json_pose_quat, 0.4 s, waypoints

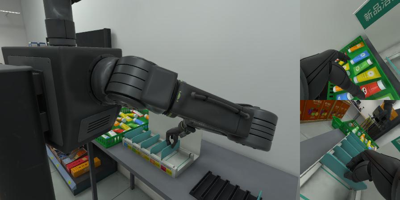R 455 -145 93, 4 6 -100, 21 98 7, 0, tips 13 33 105, 20 45 105, 6 45 105, -8 35 48, -18 35 43. L 548 225 213, -2 2 -100, -100 0 2, 81, tips 13 11 103, 20 -89 104, 5 -89 105, -9 -33 56, -18 -32 50. Base. Camera -206 -424 535, 82 50 -28, 53 -85 1
{"right": {"position": [0.455, -0.145, 0.093], "rotation": [0.016, 0.104, 0.994, 0.032], "gripper": 0.000, "thumb": [0.013, 0.033, 0.105], "index": [0.020, 0.045, 0.105], "middle": [0.006, 0.045, 0.105], "ring": [-0.008, 0.035, 0.048], "little": [-0.018, 0.035, 0.043]}, "left": {"position": [0.548, 0.225, 0.213], "rotation": [0.002, 0.707, -0.707, -0.013], "gripper": 0.081, "thumb": [0.013, 0.011, 0.103], "index": [0.020, -0.089, 0.104], "middle": [0.005, -0.089, 0.105], "ring": [-0.009, -0.033, 0.056], "little": [-0.018, -0.032, 0.050]}, "base": [0.000, 0.000, 0.000]}

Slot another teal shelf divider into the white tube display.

{"right": {"position": [0.455, -0.146, 0.087], "rotation": [0.016, 0.103, 0.994, 0.031], "thumb": [0.014, 0.042, 0.102], "index": [0.019, 0.041, 0.104], "middle": [0.005, 0.041, 0.103], "little": [-0.018, 0.034, 0.044]}, "left": {"thumb": [0.013, 0.010, 0.103], "middle": [0.005, -0.090, 0.105], "little": [-0.018, -0.032, 0.051]}}
